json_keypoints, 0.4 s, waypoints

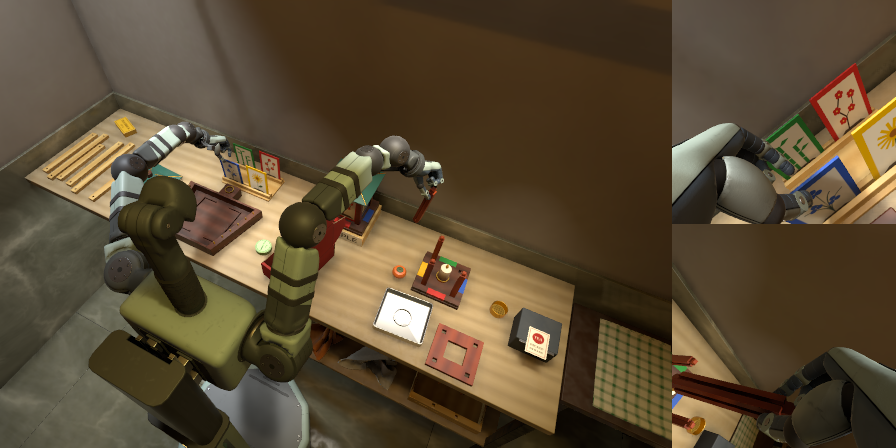R 586 -358 433, -12 -48 -87, 97 -25 0, 7, tips 12 25 105, 13 52 106, 6 37 60, -8 34 53. L 664 407 156, 1 -26 -97, -100 -1 -1, 10, tips 13 -23 104, 13 -56 105, 5 -36 63, -8 -34 56. Base. Camera -171 -428 1204, 56 25 -79, 44 -90 3
{"right": {"points": [600.1, -300.2, 537.0, 572.5, -354.2, 432.6, 598.6, -361.1, 432.7], "thumb": [12.2, 24.9, 104.6], "index": [12.8, 52.0, 105.6], "middle": [5.6, 36.8, 59.5], "ring": [-8.3, 34.0, 52.8]}, "left": {"points": [662.9, 438.0, 271.4, 649.2, 406.8, 155.4, 679.5, 407.0, 155.7], "thumb": [12.7, -23.1, 104.2], "index": [12.9, -55.6, 104.9], "middle": [5.5, -36.3, 62.7], "ring": [-8.5, -33.7, 55.6]}, "base": [0.0, 0.0, 0.000]}

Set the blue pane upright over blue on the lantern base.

{"right": {"points": [600.5, -300.9, 537.4, 576.3, -355.0, 432.6, 595.7, -360.2, 432.7], "thumb": [12.6, 28.4, 103.4], "index": [12.7, 48.5, 104.6], "middle": [5.6, 36.7, 60.1], "ring": [-8.4, 34.0, 53.4]}, "left": {"points": [666.3, 435.6, 242.5, 653.1, 405.5, 126.1, 683.4, 405.5, 126.6], "thumb": [12.8, -23.0, 104.2], "index": [12.9, -55.7, 104.9], "middle": [5.4, -36.4, 63.0], "ring": [-8.5, -33.7, 55.9]}, "base": [-0.1, 0.0, 0.000]}
